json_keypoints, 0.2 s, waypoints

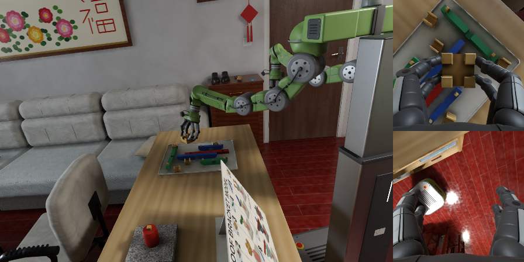R 636 40 249, 1 4 -100, 82 -58 -2, 126, tips 18 -74 147, 18 74 147, -18 74 147, -18 -74 147. L 490 645 126, -19 40 -90, 90 44 0, 55, tips 18 35 146, 18 -36 146, -18 -36 146, -18 35 146. Base. Camera -763 761 705, 91 -12 -40, -18 -98 -12
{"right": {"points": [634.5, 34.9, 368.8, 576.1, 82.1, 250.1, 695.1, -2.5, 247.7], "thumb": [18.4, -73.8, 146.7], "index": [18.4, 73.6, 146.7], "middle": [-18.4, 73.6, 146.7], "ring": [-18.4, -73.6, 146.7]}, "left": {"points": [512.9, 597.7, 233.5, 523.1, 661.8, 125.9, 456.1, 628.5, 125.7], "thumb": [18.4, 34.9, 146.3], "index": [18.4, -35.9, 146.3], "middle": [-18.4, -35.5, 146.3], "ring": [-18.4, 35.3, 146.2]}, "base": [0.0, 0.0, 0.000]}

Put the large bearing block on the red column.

{"right": {"points": [634.4, 36.4, 369.1, 575.9, 83.5, 250.3, 695.0, -1.1, 248.0]}, "left": {"points": [513.0, 599.0, 233.1, 516.4, 659.7, 125.4, 462.8, 633.1, 125.3], "thumb": [18.4, 23.2, 143.9], "index": [18.4, -18.1, 142.7], "middle": [-18.4, -18.5, 142.8], "ring": [-18.4, 18.4, 142.8]}, "base": [-54.1, 17.9, -0.030]}
